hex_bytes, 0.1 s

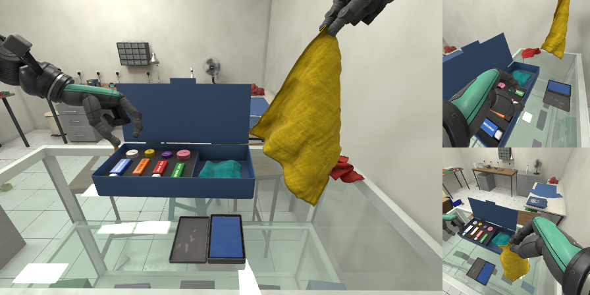R 172 -23 361, -57 82 -3, -5 0 100, 0, tips 14 37 125, 23 49 125, 7 49 126, -10 43 56, -22 42 51. L -206 177 394, 44 86 -27, -71 14 -69, 28, tips 15 -25 124, 24 -68 125, 6 -68 125, -10 -40 66, -22 -40 59. Base. Head 0 23. Camera 367, 0 46 89, 100 0 0

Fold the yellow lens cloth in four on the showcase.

89481486180E81E7EDFFF800800800800800800800800800800800800800800800800800800800800800B4D800800800800800800800800800800800800800800800800800800800800
